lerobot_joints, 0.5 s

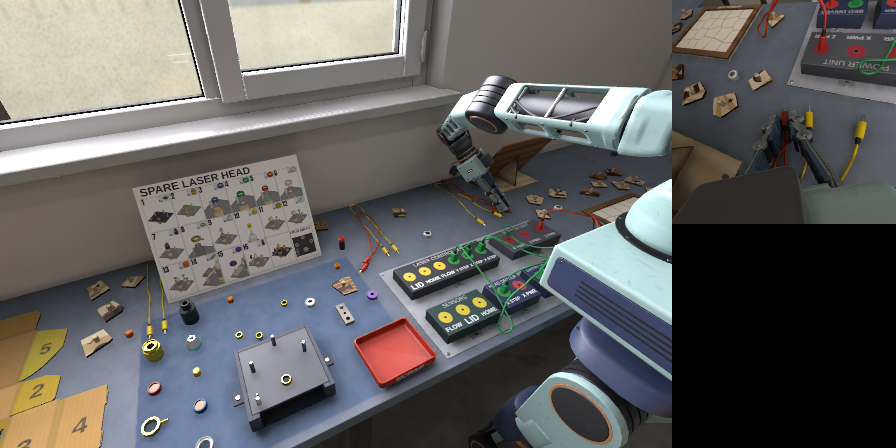R joints -6 93 -49 47 22 84 129, 496 -235 21, -60 -36 -72, -50 86 -1, 17. Torso joints 453. Base. Camera -118 592 587, 76 -32 -57, -41 -91 -4
{"j1.pos": -6.2, "j2.pos": 92.8, "j3.pos": -49.3, "j4.pos": 46.9, "j5.pos": 22.2, "j6.pos": 83.7, "j7.pos": 129.4, "grip.pos": 12, "t1.pos": 453.4, "forward.pos": 0.0, "left.pos": 0.0, "turn_left.pos": 0.0}

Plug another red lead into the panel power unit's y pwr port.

{"j1.pos": -1.6, "j2.pos": 94.9, "j3.pos": -49.0, "j4.pos": 39.0, "j5.pos": 23.6, "j6.pos": 90.1, "j7.pos": 134.2, "grip.pos": 12, "t1.pos": 453.4, "forward.pos": 0.1, "left.pos": -0.1, "turn_left.pos": 0.0}
